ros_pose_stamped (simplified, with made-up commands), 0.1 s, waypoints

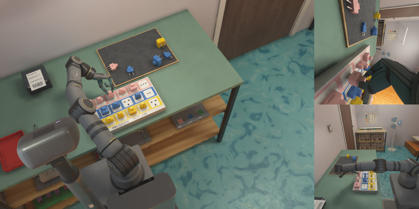R 487 -83 84, -71 -3 -70, 4 -100 1, 3, tips 13 27 104, 13 50 105, 5 34 54. Base. Camera -435 50 1415, 48 -20 -85, -43 -90 -3
pose: {position: {x: 0.4867, y: -0.0831, z: 0.0839}, orientation: {x: 0.922, y: 0.016, z: -0.386, w: 0.010}}
gripper: {position: 0.0028}
thumb: {thumb_x: 0.0130, thumb_y: 0.0267, thumb_z: 0.1043}
index: {index_x: 0.0131, index_y: 0.0504, index_z: 0.1053}
middle: {middle_x: 0.0047, middle_y: 0.0338, middle_z: 0.0537}
base: {forward: 0.0000, left: 0.0000, turn_left: 0.000}

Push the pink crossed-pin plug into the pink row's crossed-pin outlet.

pose: {position: {x: 0.4865, y: -0.0836, z: 0.0808}, orientation: {x: 0.922, y: 0.017, z: -0.386, w: 0.009}}
gripper: {position: 0.0000}
thumb: {thumb_x: 0.0168, thumb_y: 0.0575, thumb_z: 0.0889}
index: {index_x: 0.0201, index_y: 0.0193, index_z: 0.0873}
middle: {middle_x: 0.0046, middle_y: 0.0337, middle_z: 0.0537}
base: {forward: 0.0002, left: 0.0003, turn_left: 0.000}
